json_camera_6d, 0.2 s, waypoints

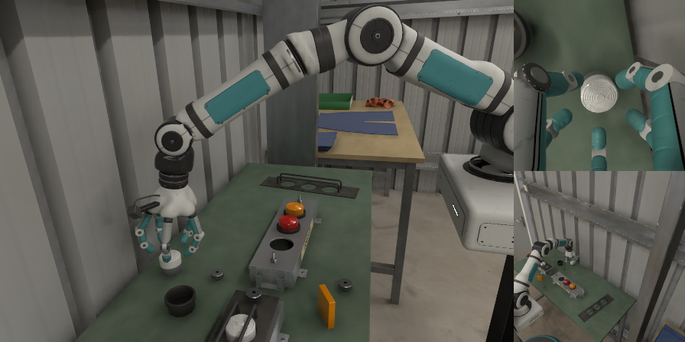R -192 165 781, -13 93 34, -5 -35 93, 64, tips 0 -40 146, 39 -12 146, 24 33 146, -24 32 147, -39 -13 146. Base. Camera 490, -4 -93 -35
{"arm": {"position": [-0.192, 0.165, 0.781], "rotation": [-0.991, -0.103, -0.088, -0.046, -0.352, 0.935], "gripper": 0.064, "thumb": [0.000, -0.040, 0.146], "index": [0.039, -0.012, 0.146], "middle": [0.024, 0.033, 0.146], "ring": [-0.024, 0.032, 0.147], "little": [-0.039, -0.013, 0.146]}, "base": [0.000, 0.000, 0.000]}

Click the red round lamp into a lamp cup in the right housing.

{"arm": {"position": [-0.196, 0.186, 0.789], "rotation": [-0.999, 0.047, -0.025, -0.040, -0.353, 0.935], "gripper": 0.065, "thumb": [0.000, -0.040, 0.146], "index": [0.039, -0.013, 0.146], "middle": [0.024, 0.033, 0.146], "ring": [-0.024, 0.032, 0.147], "little": [-0.039, -0.013, 0.146]}, "base": [0.000, -0.001, 0.000]}
